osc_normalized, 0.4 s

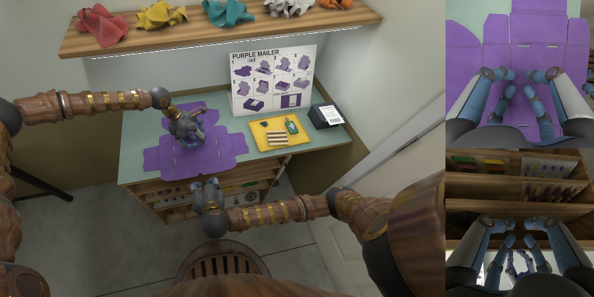R 427 27 828, 69 11 -72, 39 78 49, 35, tips 0 -27 179, 27 0 179, 0 27 179, -28 0 179. L 651 41 883, -3 -38 -93, -63 -71 31, 30, tips 0 28 179, 28 0 178, 3 -22 176, -24 2 177. Base. Head -7 57. Camera 104 -8 1644, 53 -7 -84, -13 -99 0

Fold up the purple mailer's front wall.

[0.086, 0.020, 0.011, 0.000, 0.000, 0.000, 0.64, 0.000, 0.000, 0.000, 0.000, 0.000, 0.000, 0.000, 0.000, 0.000, 0.000, 0.000, 0.000, 0.004, -0.001, 0.008, 0.000, 0.000, 0.000, 0.58, 0.000, 0.000, 0.000, 0.000, 0.000, 0.000, -0.015, -0.024, 0.018, -0.016, -0.008, 0.007, 0.000, 0.000, 0.000, 0.000, 0.000]
